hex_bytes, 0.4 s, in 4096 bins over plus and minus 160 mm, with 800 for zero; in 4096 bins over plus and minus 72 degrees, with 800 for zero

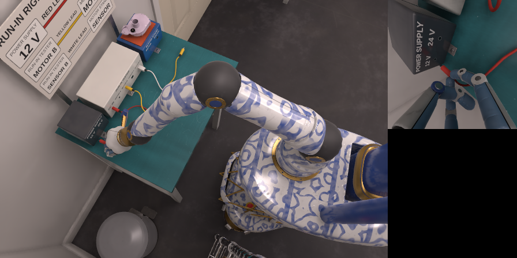R -325 973 274, -61 79 8, 65 56 -52, 14, tips 0 28 101, 8 -1 144, -8 -1 144. Base. Camera 1021, -2 95 32, 100 2 0

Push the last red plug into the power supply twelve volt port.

80876586F816805806FFF800800800800800800800800800800800800
